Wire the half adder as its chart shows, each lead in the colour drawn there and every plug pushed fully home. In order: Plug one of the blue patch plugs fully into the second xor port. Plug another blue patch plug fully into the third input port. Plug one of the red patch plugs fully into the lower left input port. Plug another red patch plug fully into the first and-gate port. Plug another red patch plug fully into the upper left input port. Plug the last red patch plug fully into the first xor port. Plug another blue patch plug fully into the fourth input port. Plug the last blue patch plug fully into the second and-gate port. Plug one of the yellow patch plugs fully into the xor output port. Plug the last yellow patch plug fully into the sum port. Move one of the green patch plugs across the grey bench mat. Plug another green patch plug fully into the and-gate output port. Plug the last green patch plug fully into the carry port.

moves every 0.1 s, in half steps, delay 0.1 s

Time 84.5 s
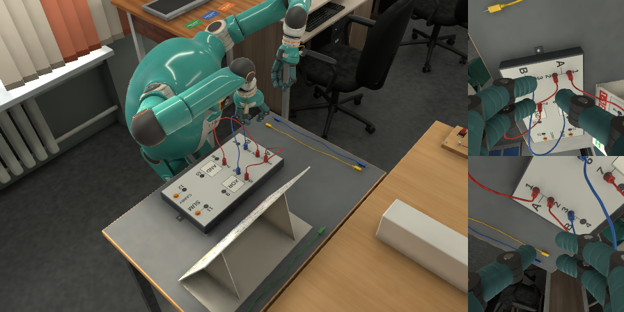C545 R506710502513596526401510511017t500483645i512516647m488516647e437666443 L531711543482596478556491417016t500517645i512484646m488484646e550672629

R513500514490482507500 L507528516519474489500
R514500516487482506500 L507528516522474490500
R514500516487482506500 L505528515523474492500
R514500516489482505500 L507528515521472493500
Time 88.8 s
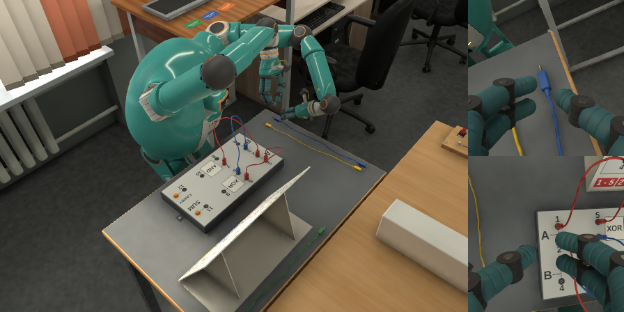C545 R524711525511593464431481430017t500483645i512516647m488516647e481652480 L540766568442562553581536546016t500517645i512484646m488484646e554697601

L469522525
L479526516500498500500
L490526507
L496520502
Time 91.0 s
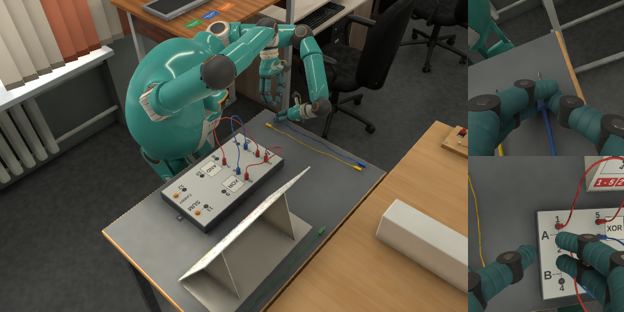C545 R524711525511593464431481430017t500483645i512516647m488516647e481652480 L534772573441561552580535549000t500507643i512502642m488488647e555699606

L494414505494506496500t500493497i500499500m500517493e495434522
L491400504491510491500
L493398503487516486500t500491496i500501500m500516493
L500404504483520486500
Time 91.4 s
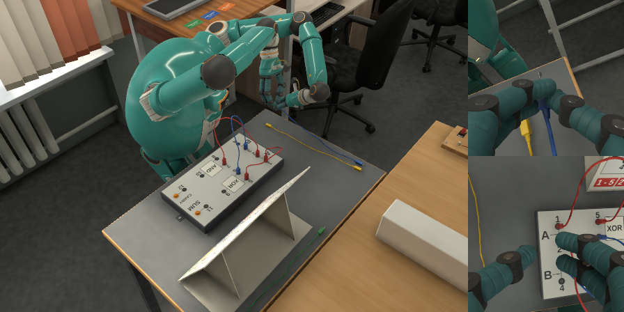C545 R524711525511593464431481430017t500483645i512516647m488516647e481652480 L532755574445566552583534544000t500508644i512500642m488488648e554685612

L511424506480522485500
L520446506477524484500
L527464507477524484500
L532474508476522486500
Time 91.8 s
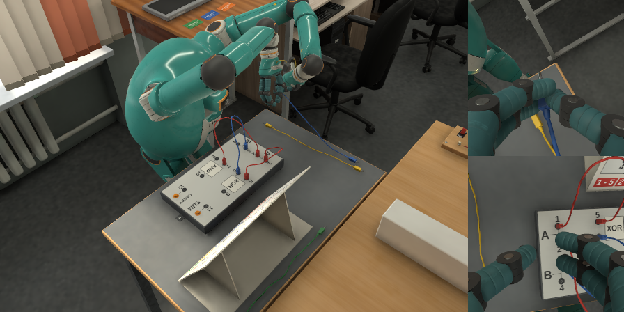C545 R524711525511593464431481430017t500483645i512516647m488516647e481652480 L535738575463579548593529524000t500508644i512500643m488488647e551672619

L535482509476522486500
L537486510475522487500
L535490509478520490500
L529492507481518491500
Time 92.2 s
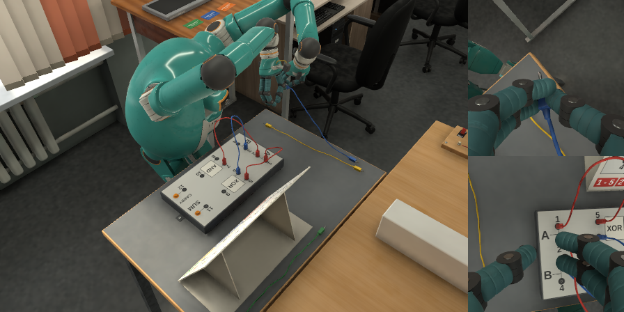C545 R524711525511593464431481430017t500483645i512516647m488516647e481652480 L543734576479591537598521503000t500508644i512500643m488488647e549669629

L522494505486514493500
L515496504489508496500
L507498501495504498500
hold
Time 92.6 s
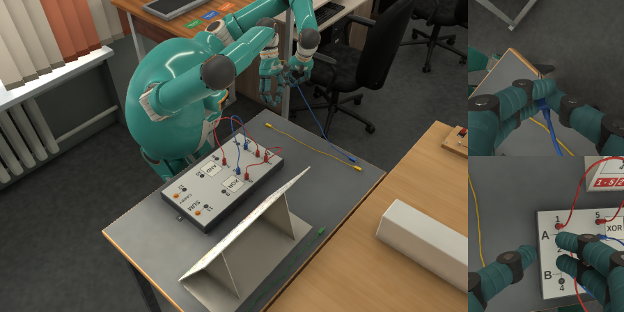C545 R524711525511593464431481430017t500483645i512516647m488516647e481652480 L548732577487595528598516491000t500508644i512500643m488488647e548669635

hold
R526512495495494498500 L522500510
R553526492489488496500 L546500519e499502512
R575536491487484495500 L559502524498500501500e498504516
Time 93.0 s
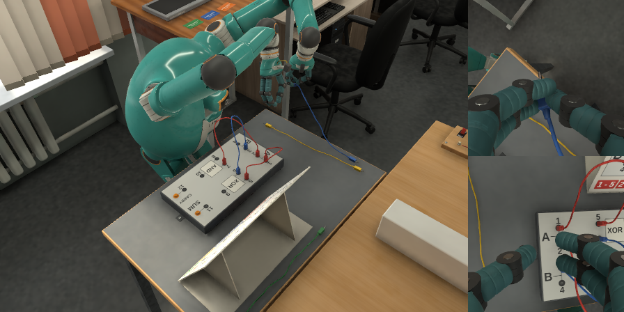C545 R526712525513592463432481429017t500483645i512516647m488516647e482653481 L550732578488595527598515490000t500508644i512500643m488488647e548669636

R586540488485480491500 L556500523
R592542485485480491500e532528523 L544500520
R592542485484478489500e531528526 L532500512
R592544485486478489500e528528523 L516500506
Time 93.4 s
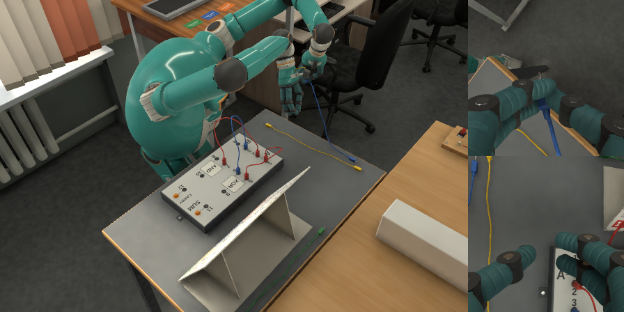C545 R545720522522587456441476423017t500483645i512516647m488516647e490659486 L562732583487596527598516490000t500508644i512500643m488488647e548670639

R590546486486478489500e529534522 L505500502t500492496m500517492
R588548487485480487500
R585554489486480484500
R582564492486482484500
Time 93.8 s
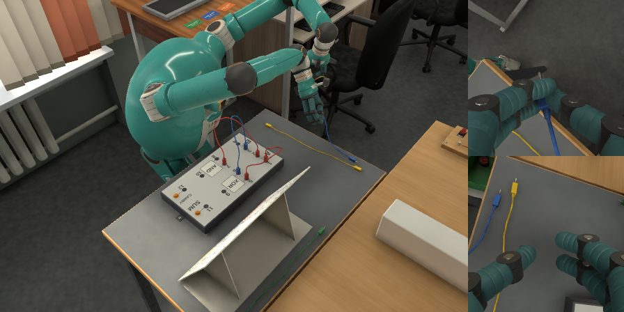C545 R565730519536579451452471417017t500483645i512516647m488516647e497666492 L564732583488596527598516490000t500509644i512501643m488488647e548671639

R575572495487484486500
R558582503487486486500
R543590507487490486500
R527586512490496487500
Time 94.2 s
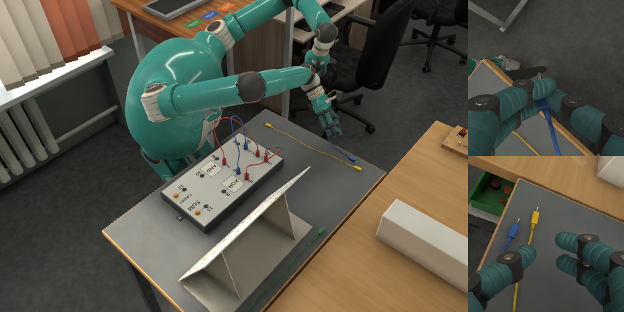C545 R581745518549570448459466415017t500483645i512516647m488516647e503678497 L564732583488596527598516490000t500509644i512501643m488488647e548671639

R515574513493498490500
R507556510495500494500
R505540506496500495500
R502522504
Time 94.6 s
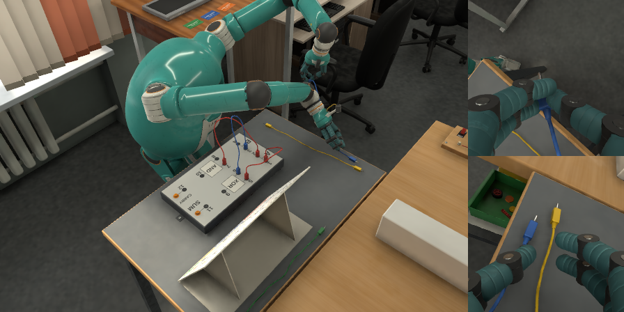C545 R586761520555563445458464417017t500483645i512516647m488516647e507690504 L564732583488596527598516490000t500509644i512501643m488488647e548671639

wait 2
R500500500
hold
R502500499
R513502494500502500500
